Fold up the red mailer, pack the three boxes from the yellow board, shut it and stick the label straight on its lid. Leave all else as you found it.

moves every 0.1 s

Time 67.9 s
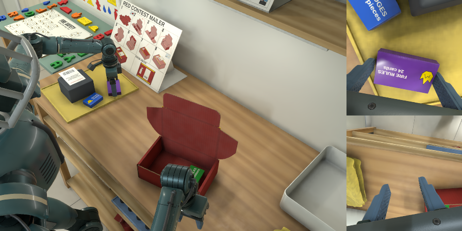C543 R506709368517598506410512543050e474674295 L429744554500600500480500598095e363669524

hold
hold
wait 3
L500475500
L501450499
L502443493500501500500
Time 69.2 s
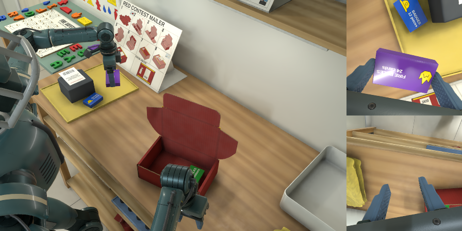C543 R506709368516598506410512543050e474674295 L433717535500600501488499599094e359665523

L514500443499508500500e511499502
L514499443499507500500e517501503
L514500444499507500500e522503503
L514499444500508500500e528504502
L514499444500508500500e533505501
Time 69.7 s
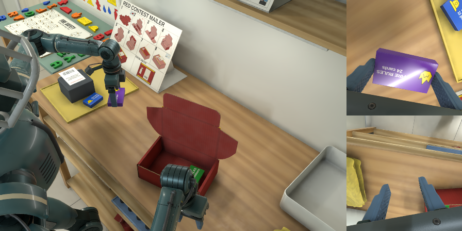C543 R506709368516598506410512543050e474674295 L441716503500600501503499600094e369666524

L514499444499508500500e536503500
L514498444499508500500
L514498444500507500500
L514499444500507500500
L514499444499508500500
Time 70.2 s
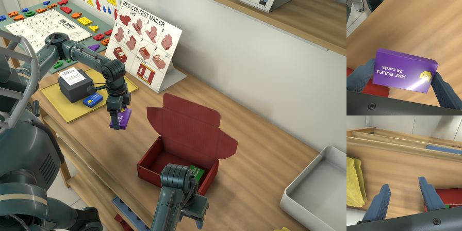C543 R506709368517598506410513543050e474674295 L449716472500600501517499599094e393668522

L513498445499508500500
L514498445499507500500
L518499446500507500500e552500471
L524501450500508500500e548499468
L536504461499508500500e542501465
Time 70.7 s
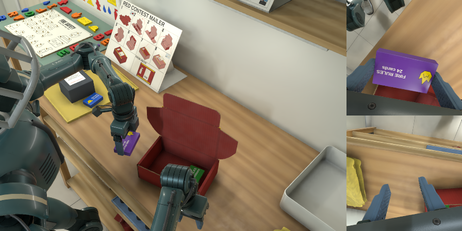C543 R506709368517598506410513543050e474674295 L458715442500600501532499595094e422670507

L547506473499508499500
L553507481500508499500
L555508484500508499500
L556508486499507499500
L552508488500507499500
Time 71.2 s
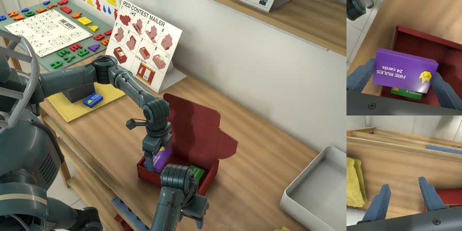C543 R506709368517598506410513543050e474673295 L487719430499600500545500589094e439671488

L532505493
L512502499
L502500502
hold
hold
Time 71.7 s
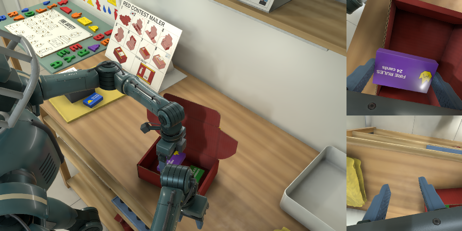C543 R506709368517598506410512543050e474673295 L495721428500600501548499588094e442671482

hold
L500500501
hold
L501500501
hold
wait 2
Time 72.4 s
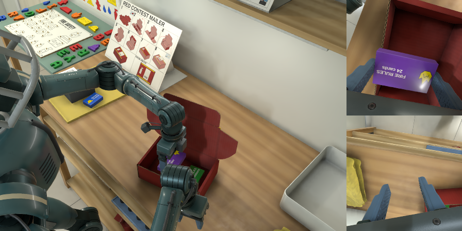C543 R506709368517598506410512543050e474673295 L495721428500600500548500588094e442671482

L506513512499501500500
L511527522
L508538517e496515504
L503543505e499515498
L500538500e499517496
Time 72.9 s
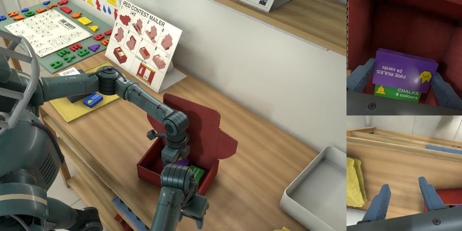C543 R506709368517598506410512543050e474674295 L498738434500600500549500587094e441677483

L500528499500500499510
L500515500500500500507
L500505500
hold
hold
hold
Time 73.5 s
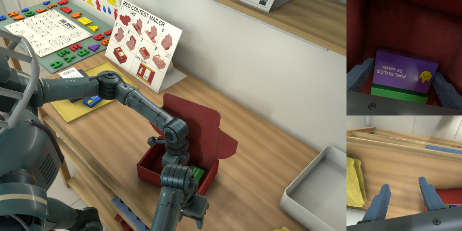C543 R506709368517598506410512543050e474674295 L498744434500600500549500587101e440681482

L500474500
L499450499
L493444493
L484451488500500500490e500477506
L469464499e491483519
